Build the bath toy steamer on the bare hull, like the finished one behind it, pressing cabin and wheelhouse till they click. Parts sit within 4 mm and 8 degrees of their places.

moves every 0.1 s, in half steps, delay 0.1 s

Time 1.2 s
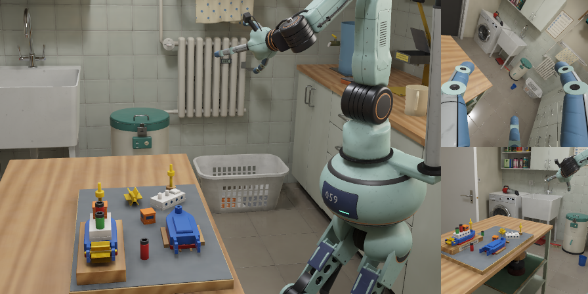C518 R517567678445530578580490560142t500418647i571541647m429541647e611512683

hold
B505500500
B517498500
B533497500
B547496500
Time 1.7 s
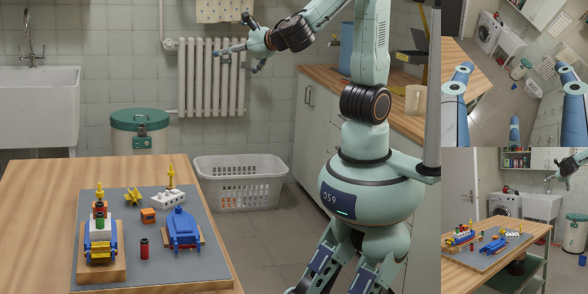C518 R513567676445530578580491560142t500418647i571541647m429541647e605512680

B552495500
B551495500
B542497500
B528498500
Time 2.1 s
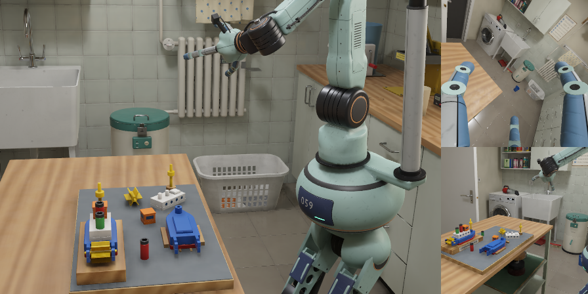C518 R492567664445530578580490560142t500418647i571541647m429541647e586512669

hold
hold
hold
hold
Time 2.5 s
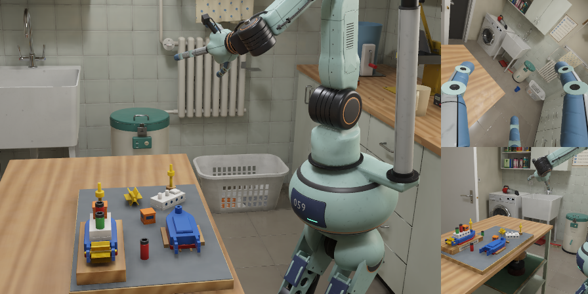C518 R491567663445530578580491560142t500418647i571541647m429541647e584512667

hold
hold
hold
hold
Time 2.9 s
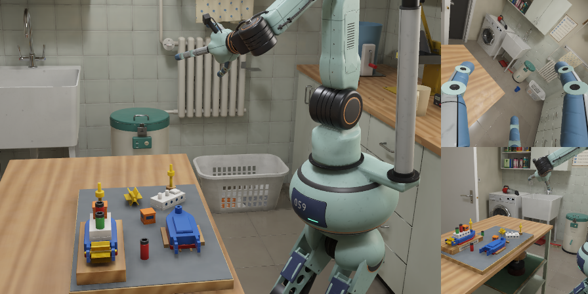C518 R491567663445530578580490560142t500418647i571541647m429541647e584512667

R495516493492504498500t500512500i490494500m510494500
R489536485485508495500
R485560474475512493500t500510499i491495499m509495499
R482576468465516491500t500507499i491495499m509495499
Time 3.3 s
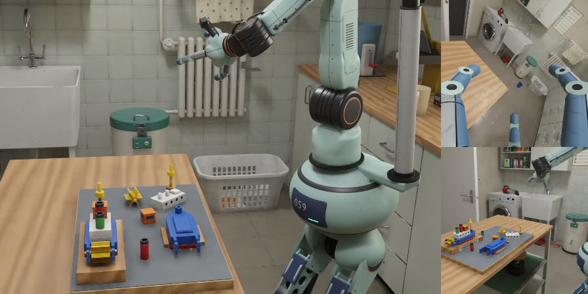C518 R489573660449537578582493557125t500429647i561535647m439535647e582512665

R482586461459522491500t500506500i490495500m510495500
R484588458459526491500t500505500i490494500m510494500
R485592454457528493500t500506500i490494500m510494500
R487590454456530495500t500507500i496497500m504497500
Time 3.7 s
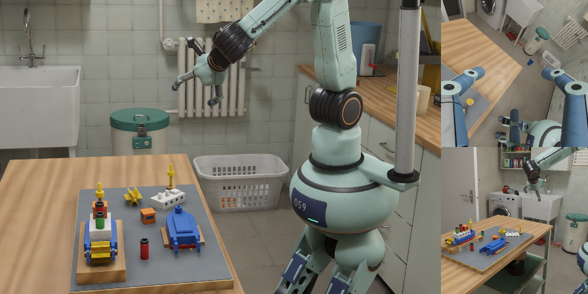C518 R486592651465562571591502542103t500437647i550529647m450529647e572514657

R488588452456534497500t500508500i496498500m504498500
R484584450456538497500t500508500
R481582447455542499500t500509500i483490498m517490498
R478578448455544501500t500501500i499499500m501499500
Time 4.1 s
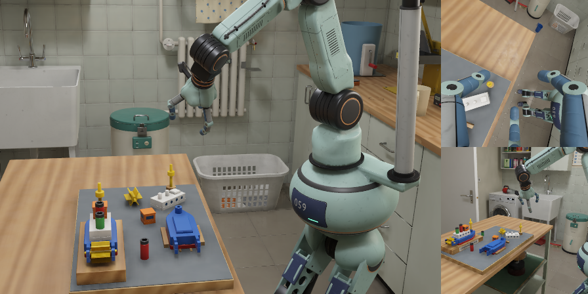C518 R484612640484583554599509514088t500447647i545526647m455526647e560519650

R476572450456548503500t500502500i498499500m502499500
R471566453458548503500t500499500i507504501m493504501
R466560456460548504500
R461556461462550504500
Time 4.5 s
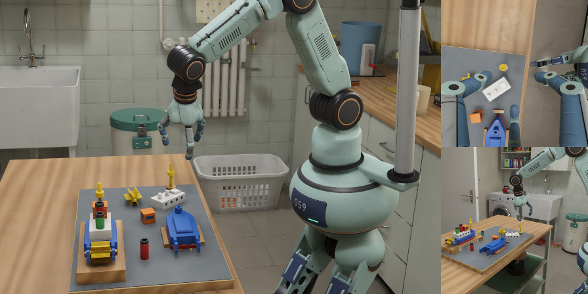C518 R478627629498596529596510476083t500449647i542524647m458524647e549524646

R458550467464550505500
R457548472468546505500
R465542480476536505500
R478534489485524503500
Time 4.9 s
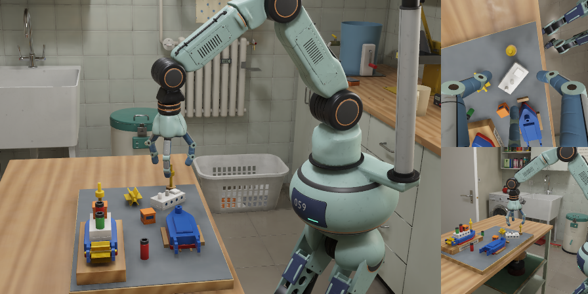C518 R468640621501600504580502440086t500449647i544525647m456525647e538531646

R491516496491510502500
hold
hold
R500500500
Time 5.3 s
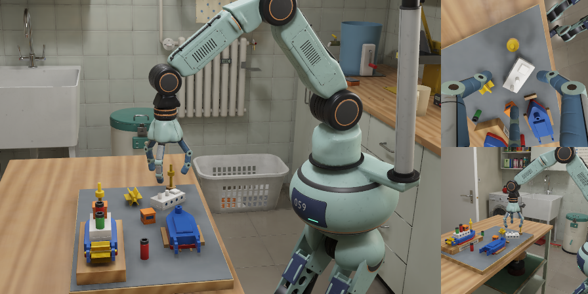C518 R467642620500600500577500436086t500449647i544525647m456525647e537532646

R500504498
R508514491
R515528485
R518544481500498498500
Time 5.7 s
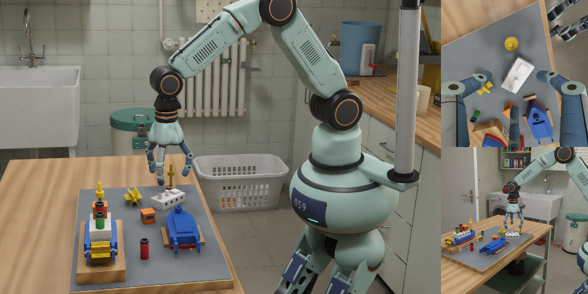C518 R468644619500600500577500436086t500449647i544525647m456525647e536532646

R516552483
R508550490
R503542497
R500536500
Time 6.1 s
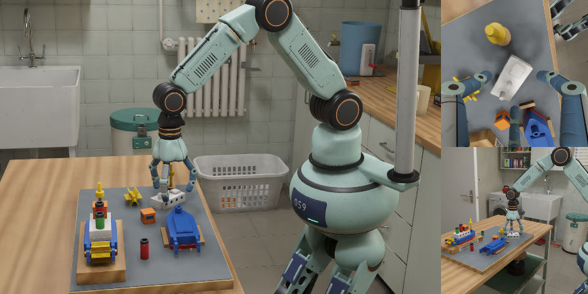C518 R471654616501600500577499437086t500449647i544525647m456525647e533535643

R500530500
R500518500
hold
hold
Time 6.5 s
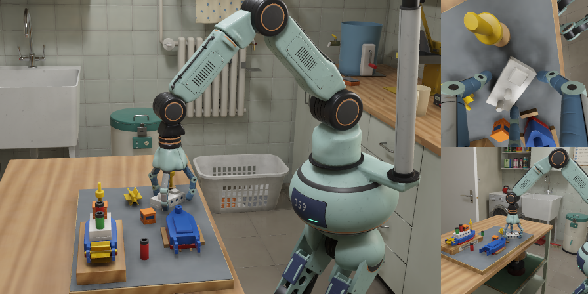C518 R471660616501600500577499437086t500449647i544525647m456525647e531538642

hold
R500498500502500502500t500512500i490494500m510494500
hold
Rt500512500i490494500m510494500
Rt500512500i489494500m511494500
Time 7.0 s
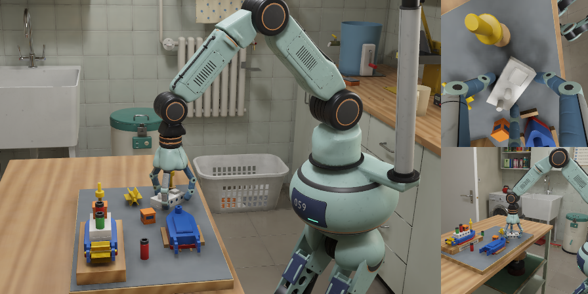C518 R471659616500600501577501437070t500457647i538522647m462522647e531538641

Rt500499500i489494500m508496500
Rt500498499i489493499m499500499
Rt500521493i479486490m522485490
Rt500542481i464477474m541475472
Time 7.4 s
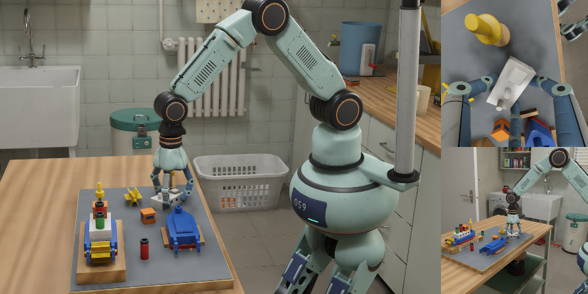C518 R471659616500600501577501437056t500459647i526517647m469518647e531538641

Rt500553469i457471458m548471457
Rt500552468i468470468m533471468
Rt500552466i480469476m519469477
Rt500549471i482468478m517468479
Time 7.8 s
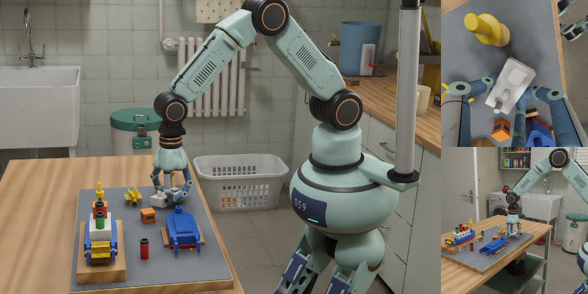C518 R471659616500600501577501437034t500462646i506517639m494517638e531538641

R500498500i483467478m516467479
R500486500
R501468496t500550470i485466477m514466478
R505448485500492500500i486467478m513466479
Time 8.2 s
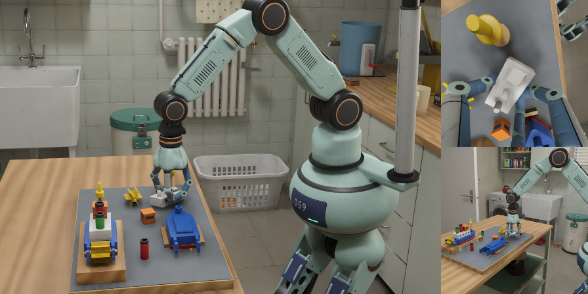C518 R471658616500600501577501437033t500460646i506516640m494516639e532537642

R509434469500484500500i488467479m512467480
R512438452500476500500i489467481m510467481
R517450440500468500500i490467481m509467481
R518462434500464498500
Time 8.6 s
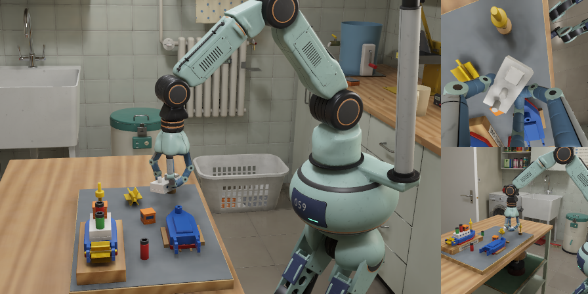C518 R473646610499600500584501445032t500457646i506513640m495513639e538533642

R519472432500464498500
R517482432500466500500
R517488432498466500500t500554469i491468482m508467482
R519492432498466500500
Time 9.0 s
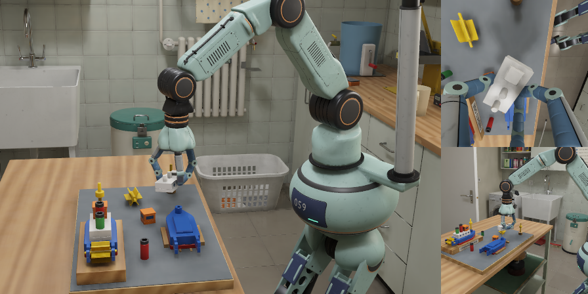C518 R477639595499600501595501469031t500457646i506513640m494513639e540533637

R518498434500466500500
R518504434500466500500
R516508434498466500500
R516516436498466500500
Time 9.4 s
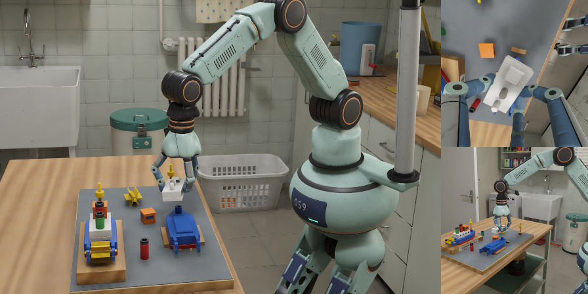C518 R481639579499600500600501498031t500457646i506513640m494513639e541537629

R517524440500470500500
R511532457500478500500
R507532477498488500500
R502520490
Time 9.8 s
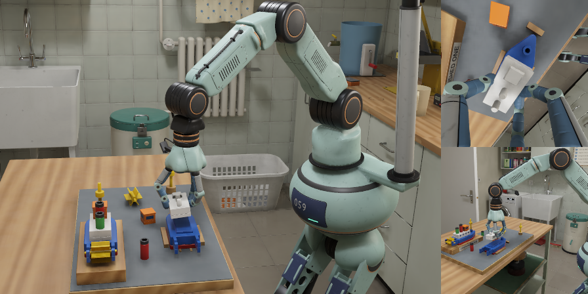C518 R484643568499600501599501516031t500457646i506513640m494513639e540541623

R500506498500498500500t500554468i492468483m507467483
hold
hold
R500500500
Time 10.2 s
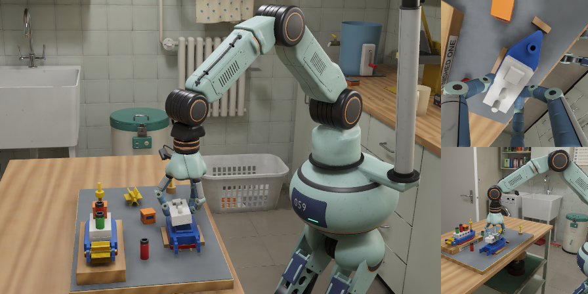C518 R484646567500600500598500519032t500457646i506513640m494513639e539542622

R504504501499502504500
R506506499498502510500
R508508502497502512500
R508508502500502510500
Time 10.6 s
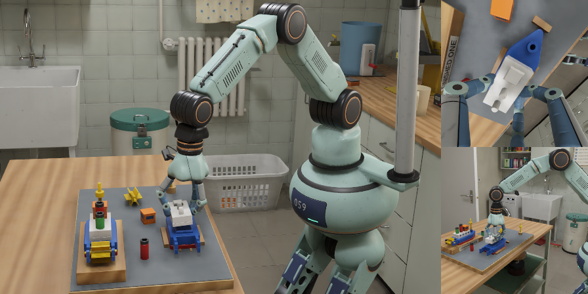C518 R485647567495600499598505518032t500457646i506513640m494513639e540541623

R504508501500502508500
R504510501501502506500
R504512501499502504500
R502512500
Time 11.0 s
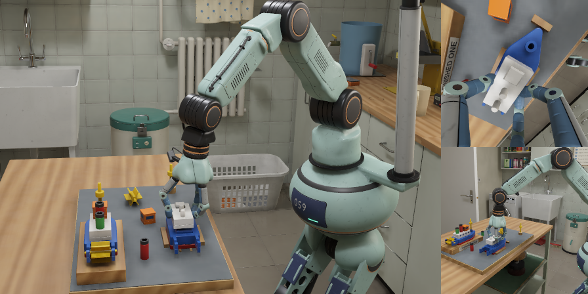C518 R486649567489599499598510516032t500457646i506513640m494513639e542540623

R500510500
R500510500
R500510500
R500512500
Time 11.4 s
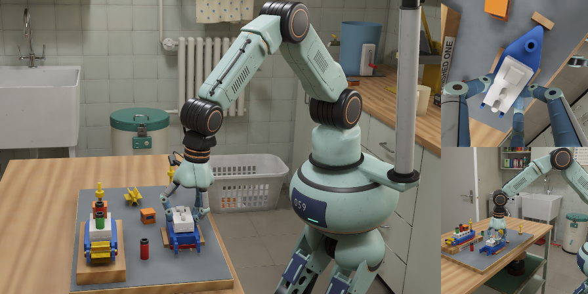C518 R486651567489599499598511516032t500458646i506513640m494513639e542540622

R500512500
R500514500
R498518500
R498522500
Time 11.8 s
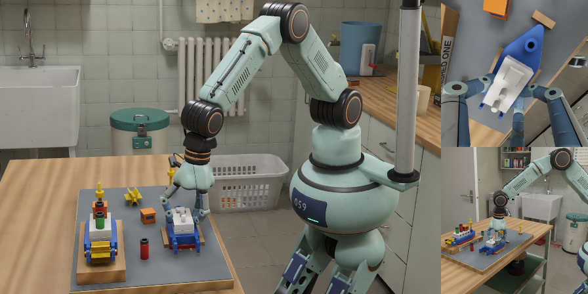C518 R486652567489599499598511516031t500457645i506513639m494513639e542541622

R498526500t500554472i474476470m525476471
R498530500
R498532500
R500536500502500498500i476476473m523476474
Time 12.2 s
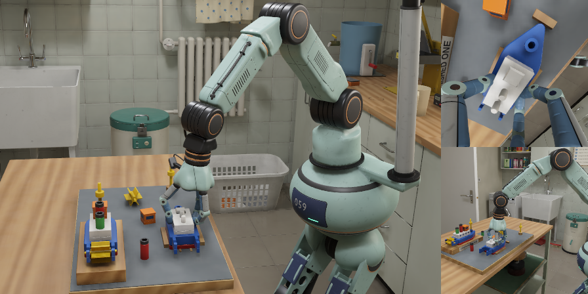C518 R486653567488599498598512516031t500458644i505514638m496514637e541541622

R500540500t500553474
R498502498500500498500
R498496500
hold
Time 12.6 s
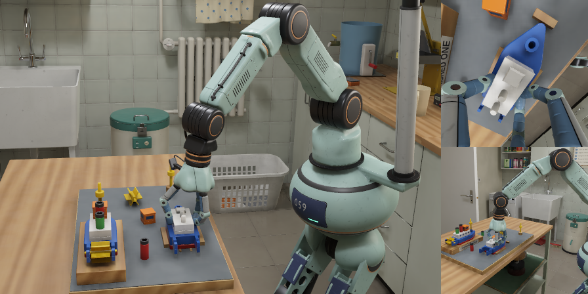C518 R486653567488599499598512516032t500458644i505514638m496514638e542541622

Ri476475472
hold
hold
R502498502502500498500t500537486i481484483m518485484
Rt500509498i495495497m505495497
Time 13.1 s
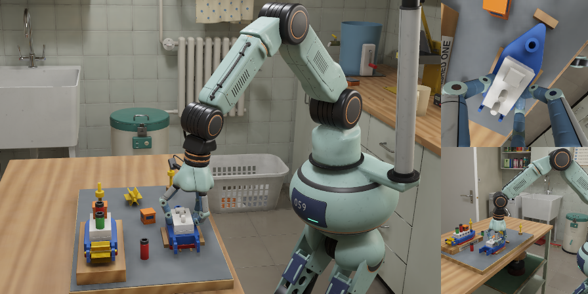C518 R486653567488599499598512516032t500458645i505514638m496514638e542541622

R502498500t500497500i501499500m499499500
Rt500494500i502500500m498500500
Rt500493500i508503501m492503501
R500498500t500489501i522509505m477507506
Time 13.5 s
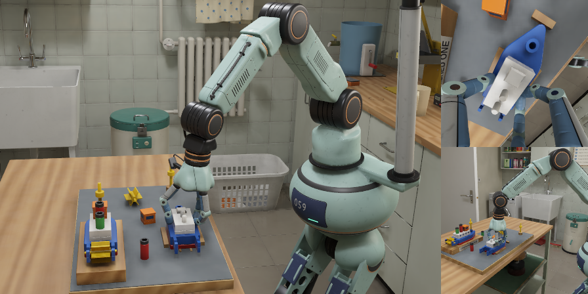C518 R486653567489599500598511516040t500454645i509517640m492517639e542541622

Rt500493501i525506506m474506507
R500496500t500500501i521504505m478504505
R500484500t500506501i512503502m485505503
R498470500t500507501i507501501m486503502
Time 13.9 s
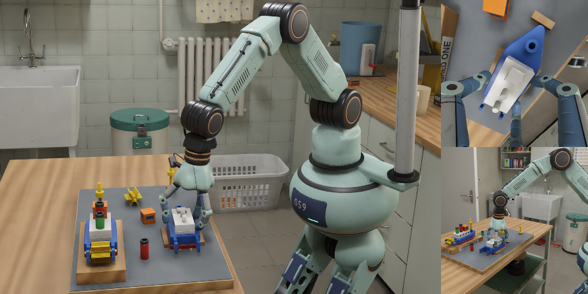C518 R486652568489599500598511516070t500449646i533522646m469521645e542541622

R498454502498506500500t500505500m494501501
R494448507495516497500t500505500i497496500m505495500
R487454512489532494500t500512500i492494500m510494500
R481466514486546491500t500505500i498498500m503498500
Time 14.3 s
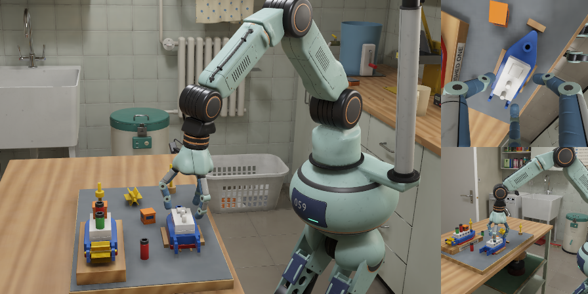C518 R485641569491599496600509503065t500459647i534520646m466520647e544536626

R478478516484554488500t500514497i484490496m515491496
R478484518484556486500t500504500i497498500m504497500
R475490519485558485500t500517495i480488493m521488492
R476494517485558483500t500498502i504502502m497502502
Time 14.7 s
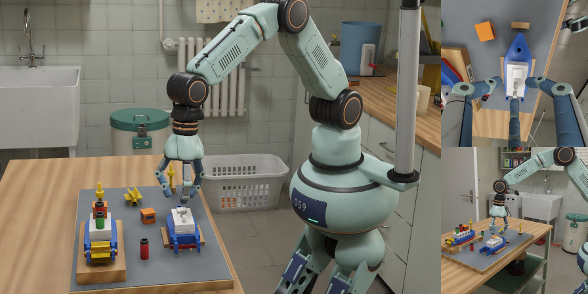C518 R480637572497599487592498462039t500471645i523514644m477513645e541535631

R476498517486558481500t500496501m494503502
R476502517488558479500t500492502
R477504520488556479500
R478504518489556477500
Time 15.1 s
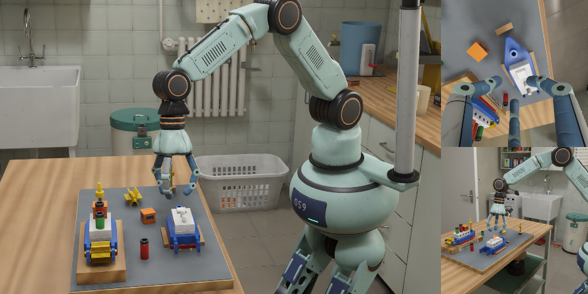C518 R475637575504598478570482431049t500467646i528516647m472516646e538536633

R476506517491556476500
R476508517493556476500
R475510519493556474500
R477510520494554472500
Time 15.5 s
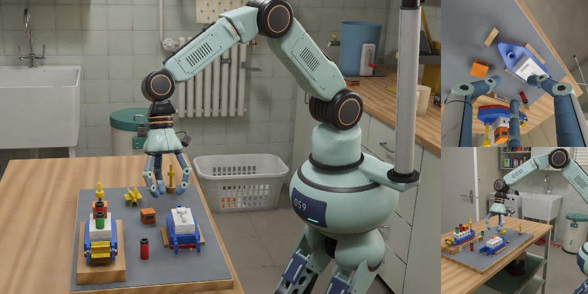C518 R470638579510595469531467411051t500466646i529517647m471516646e533539636

R475512519494554470500
R476512517494554470500
R478514516496552469500
R478516518499552467500
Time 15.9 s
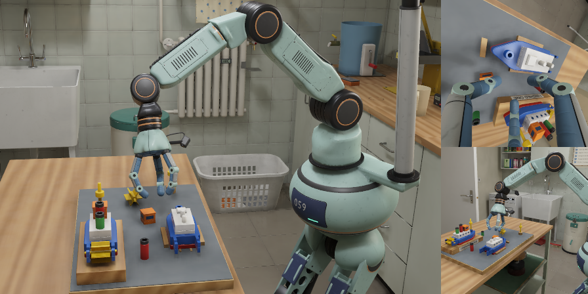C518 R465641583517589458480462410051t500466646i529517647m471516646e525544640

R476520517499550467500
R478520516498546469500
R485520513499534475500
R490518508499522484500
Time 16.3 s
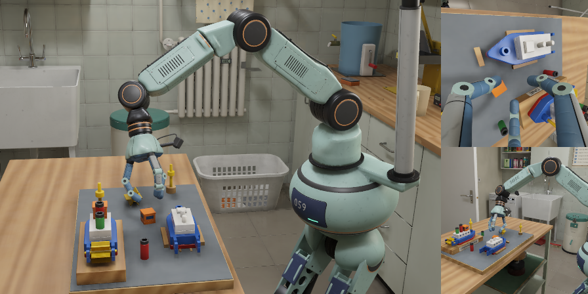C518 R461645586522585452446469421051t500466646i529517647m471516646e521548642

R495512505500512492500
R498504502
hold
hold
R498512500502498500500
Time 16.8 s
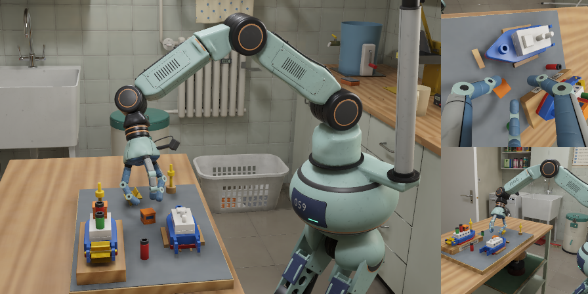C518 R460646587523583450439472426051t500466646i529517647m471516646e518551643

R496526499
R496534499502498500500
R498534500t500505500i495497500m505497500
R500534500t500511500i489494500m510494500
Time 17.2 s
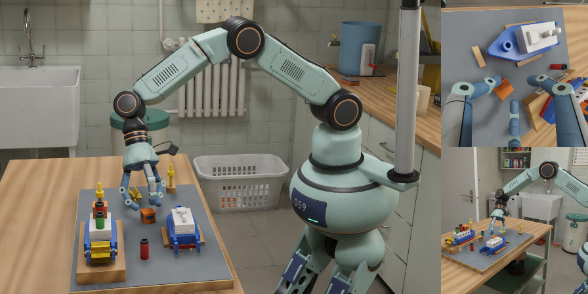C518 R459652587523584451440473425051t500466646i529517647m471516646e516555641

R500528500t500511500m510495500
R502518500t500502500i496498499m504498499
Rt500503498i495497497m506496497
R500500500t500506497i492495495m508493495
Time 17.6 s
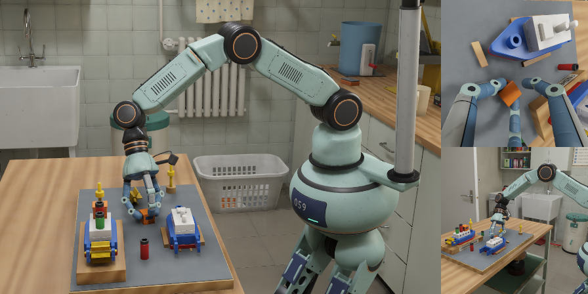C518 R459657587523584451440473425032t500475647i520512647m479513647e515556641

Rm507494496
Rt500507498i496497499m506494498
Rt500504499i502501502m501495500
Rt500505499i501501501m502494499
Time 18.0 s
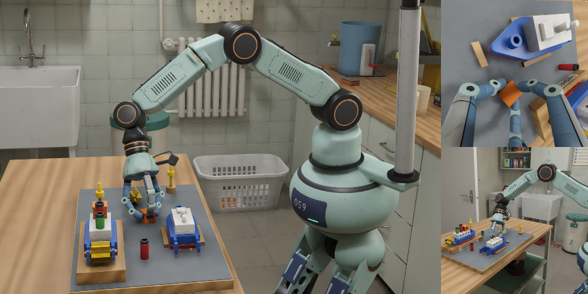C518 R459657587523584451440473425025t500476646i513507643m482513645e515556641

Rt500503499i502501501m502494499
R500496500i502501501m501495499
R500484500t500503499
R502466498
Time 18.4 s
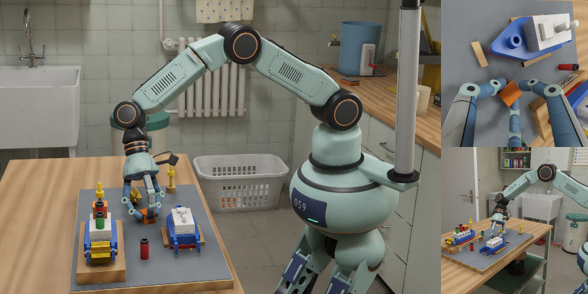C518 R459657587523584451440473425028t500475646i515509644m480512646e515556641

R514442493500504500500
R528426483500508500500
R547426469502516500500
R563436456502522500500
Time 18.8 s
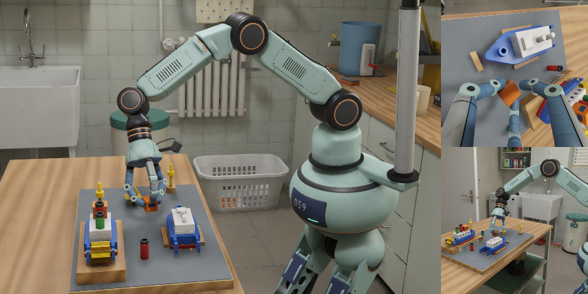C518 R462645585521584451438473427029t500475646i516509645m479512646e520549642

R574458448500524500500
R574480448498524500500
R558498459498518500500
R536512475500510500500
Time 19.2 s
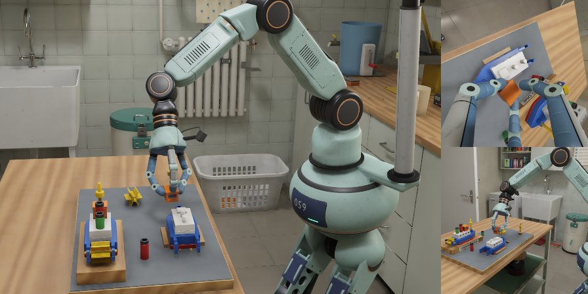C518 R477636575512584448426473439029t500475646i516509645m479512646e535535640

R517512489500506498500
hold
R500500500
hold
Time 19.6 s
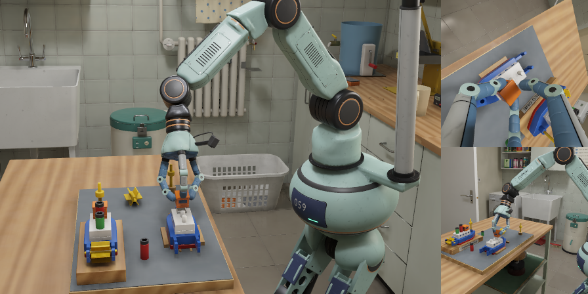C518 R481637571510584447422473443029t500475646i516509645m479512646e538533639

hold
R500502502494500501500
R499504504487500501500
R499506506480500500500
R500508508478500499500
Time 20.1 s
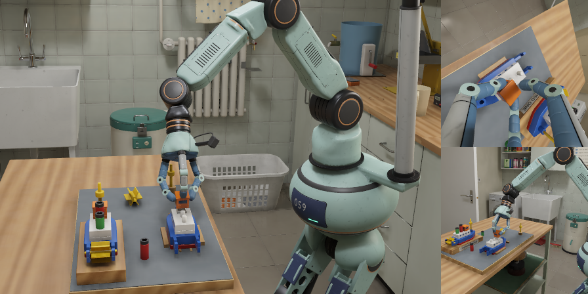C518 R481638572509581442423469445029t500475646i516509645m479512646e537534641

R498510508482502500500
R499510504486502499500
R500510502
R500510502
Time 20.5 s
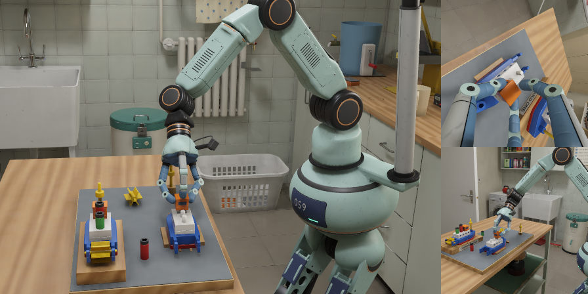C518 R481640573509573432422463450029t500475646i516509645m479512646e534535642

R500510500
R500510498
hold
R500502500
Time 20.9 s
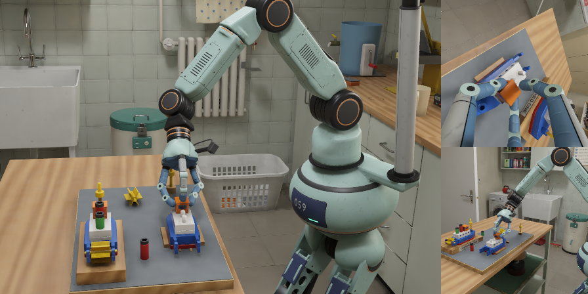C518 R481641573509573432422463450029t500475646i516509645m479512646e534536642

Ri499500500m504495498
Ri501500500m503496498
Rt500502499m502497499
Rt500501500i501500500m501499500
